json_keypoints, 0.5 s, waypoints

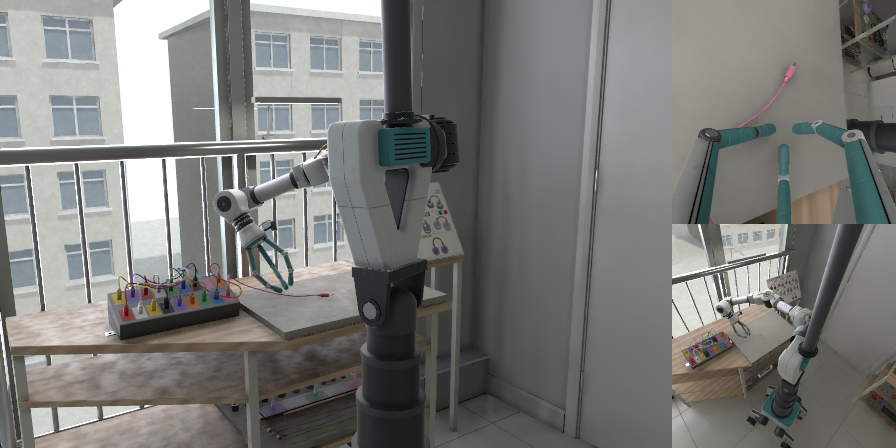R 522 -198 64, -59 -16 -79, -64 69 33, 26, tips 0 -19 199, 17 10 200, -16 9 200. Base. Camera -627 870 533, 65 -74 -18, -75 -66 -1
{"arm": {"points": [592.3, -178.7, 158.7, 536.1, -214.1, 56.2, 506.9, -182.4, 71.4], "thumb": [0.0, -19.3, 199.5], "index": [16.8, 9.8, 199.9], "middle": [-16.4, 9.3, 199.7]}, "base": [0.0, 0.0, 0.000]}

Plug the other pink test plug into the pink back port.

{"arm": {"points": [589.3, -242.2, 161.6, 521.6, -232.5, 60.4, 517.6, -190.3, 77.5], "thumb": [0.0, -19.5, 199.5], "index": [16.9, 9.9, 199.9], "middle": [-16.5, 9.3, 199.7]}, "base": [0.1, 0.0, 0.000]}
